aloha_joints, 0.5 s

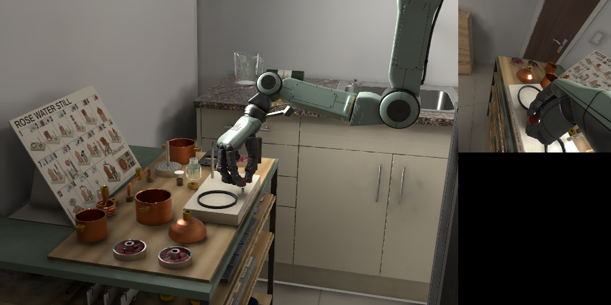R joints 4 -4 105 32 -81 -46, 477 97 943, -11 10 -99, 71 71 -1, 15, tips 19 36 149, 31 68 150, 8 72 150, -14 51 68. Torso joints 838. Base. Camera 173 1445 1504, 23 -91 -33, -97 -24 1
[0.076, -0.076, 1.829, 0.565, -1.418, -0.800, 0.13, 0.019, 0.036, 0.149, 0.031, 0.068, 0.150, 0.008, 0.072, 0.150, -0.014, 0.051, 0.068, 0.838, 0.000, 0.000, 0.000]

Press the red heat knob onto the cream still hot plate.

[0.071, -0.076, 1.807, 0.567, -1.415, -0.807, 0.00, 0.022, 0.062, 0.140, 0.028, 0.054, 0.145, 0.007, 0.059, 0.144, -0.014, 0.051, 0.068, 0.838, 0.000, 0.000, 0.000]
